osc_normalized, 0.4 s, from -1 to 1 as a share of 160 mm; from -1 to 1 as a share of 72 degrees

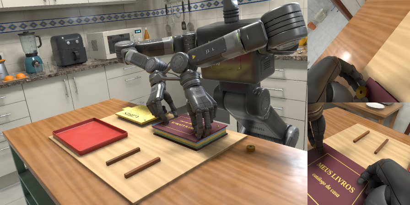R 430 -5 56, -13 46 -88, 96 27 0, 33, tips 16 14 124, 16 80 126, 6 44 74, -10 40 67, -22 39 60. L 478 169 59, 0 -1 -100, -38 -92 1, 17, tips 14 -30 124, 23 -62 125, 6 -61 125, -10 -43 56, -22 -42 51. Base. Camera 1057 673 395, -61 -74 -29, -75 66 -12

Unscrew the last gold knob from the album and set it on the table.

[0.002, -0.003, -0.001, 0.000, 0.000, 0.000, 0.29, 0.000, 0.000, 0.000, -0.005, 0.005, -0.007, 0.000, 0.000, 0.000, 0.000, 0.000, 0.000, 0.000, 0.000, 0.000, -0.002, -0.001, -0.001, 0.005, -0.006, 0.484, 0.97, 0.000, 0.000, 0.000, 0.000, 0.000, 0.000, 0.000, 0.000, 0.000, 0.000, 0.000, 0.000, 0.000, 0.000, 0.000, 0.000, 0.000, 0.000]
